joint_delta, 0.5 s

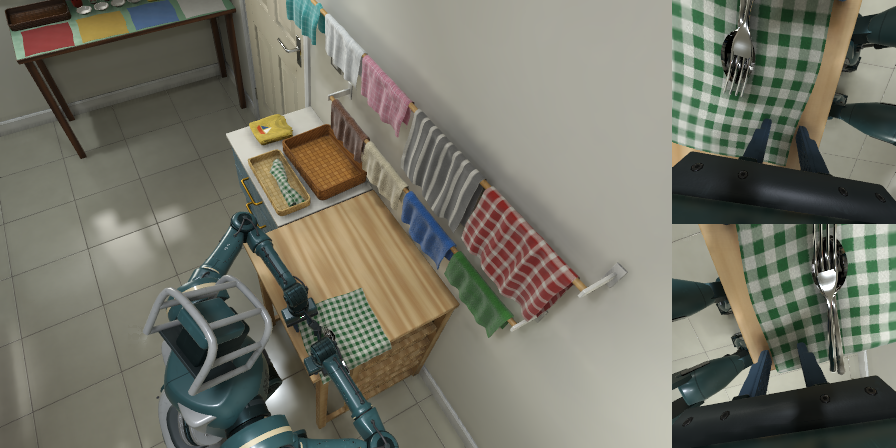R joints 70 26 -86 122 70 -91 8, 321 -30 14, 3 9 -100, 100 -5 3, 37. L joints 78 48 -94 131 74 -80 -9, 330 130 14, 5 -9 -99, -100 6 -5, 35. Torso joints 299. Base. Camera 76 -468 1510, 30 50 -81, 88 -48 3

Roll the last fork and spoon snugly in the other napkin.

R501499498489491503490490 L500496501487501501491489 B500500500
